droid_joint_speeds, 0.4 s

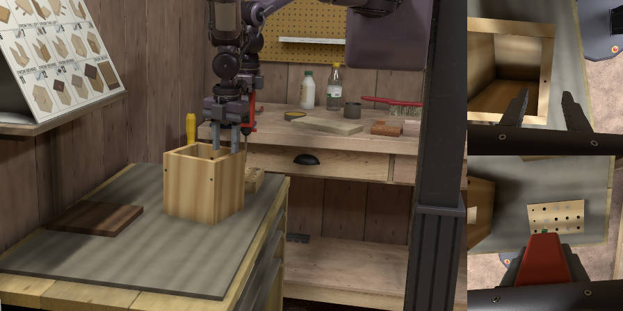R joints 97 46 -114 111 -70 -2 -28, 427 -190 237, 0 1 -100, 4 -100 -1, 42. L joints 97 22 -121 105 -60 -1 64, 418 74 204, 0 -2 -100, -96 30 -1, 45. Torso joints 920. Base. Camera 19 1569 595, 24 -94 -26, -97 -25 2

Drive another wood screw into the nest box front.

[-0.07, -0.03, -0.02, -0.07, 0.06, -0.04, -0.05, 0.71, 0.00, 0.00, 0.00, 0.00, 0.00, 0.00, 0.00, 0.59, 0.000, 0.000, 0.000, 0.000]
